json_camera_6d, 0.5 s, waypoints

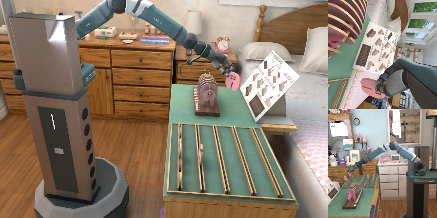R 300 -163 1236, 49 84 -22, 77 -31 55, 1, tips 14 39 124, 20 54 126, 4 55 125. Base. Camera 706, 3 -87 -49
{"arm": {"position": [0.300, -0.163, 1.236], "rotation": [-0.402, 0.439, 0.803, 0.773, -0.307, 0.555], "gripper": 0.001, "thumb": [0.014, 0.039, 0.124], "index": [0.020, 0.054, 0.126], "middle": [0.004, 0.055, 0.125]}, "base": [0.000, 0.000, 0.000]}

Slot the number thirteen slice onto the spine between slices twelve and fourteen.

{"arm": {"position": [0.301, -0.163, 1.237], "rotation": [-0.403, 0.439, 0.803, 0.773, -0.307, 0.556], "gripper": 0.000, "thumb": [0.016, 0.054, 0.118], "index": [0.020, 0.043, 0.121], "middle": [0.004, 0.050, 0.123]}, "base": [-0.161, -0.019, 0.248]}
